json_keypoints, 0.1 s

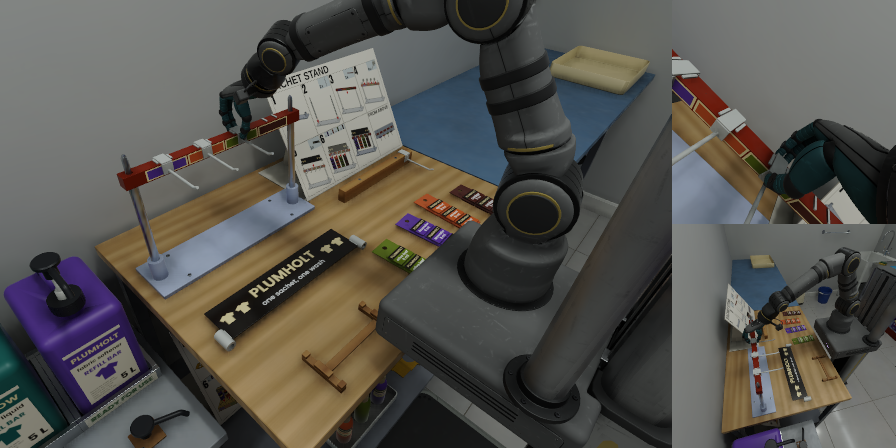R 591 116 252, 9 2 -100, 100 1 9, 23, tips 13 20 104, 17 56 105, 3 56 105. Base. Camera -43 551 628, 50 -59 -63, -74 -67 4
{"arm": {"points": [579.8, 113.2, 371.1, 569.6, 115.3, 249.6, 612.6, 115.9, 253.7], "thumb": [12.8, 20.0, 104.2], "index": [16.7, 55.7, 105.3], "middle": [3.1, 55.9, 105.5]}, "base": [0.0, 0.0, 0.000]}

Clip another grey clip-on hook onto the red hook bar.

{"arm": {"points": [579.3, 112.7, 371.8, 576.5, 115.2, 251.0, 605.0, 115.6, 253.8], "thumb": [12.8, 25.9, 103.2], "index": [16.7, 51.7, 104.3], "middle": [3.1, 53.9, 104.5]}, "base": [-0.1, 0.0, 0.000]}
